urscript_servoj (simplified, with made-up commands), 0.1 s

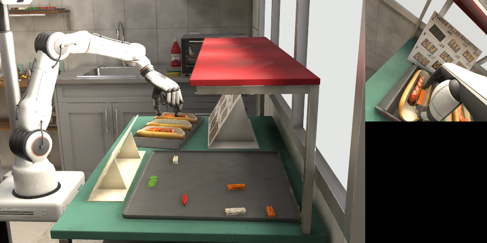R joints -55 15 91 -59 75 60, 504 434 67, 0 0 -100, 98 -20 0, 38, tips 21 25 177, 22 107 178, 9 62 105, -14 58 93, -30 56 84. Torso joints 341. Base. Camera 720 -1406 540, -8 96 -27, 100 8 -2
servoj([-0.9583, 0.2626, 1.5828, -1.0304, 1.3011, 1.0462])
rq_move(184)
set_thumb([0.021, 0.025, 0.177])
set_index([0.022, 0.107, 0.178])
set_middle([0.009, 0.062, 0.105])
set_ring([-0.014, 0.058, 0.093])
set_little([-0.030, 0.056, 0.084])
set_torso([0.341])
set_base([0.000, 0.000, 0.0000])

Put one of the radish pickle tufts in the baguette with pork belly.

servoj([-0.9487, 0.2490, 1.5712, -1.0408, 1.3457, 1.0339])
rq_move(178)
set_thumb([0.021, 0.023, 0.177])
set_index([0.022, 0.109, 0.178])
set_ring([-0.014, 0.057, 0.094])
set_little([-0.030, 0.055, 0.084])
set_base([0.000, 0.000, -0.0004])
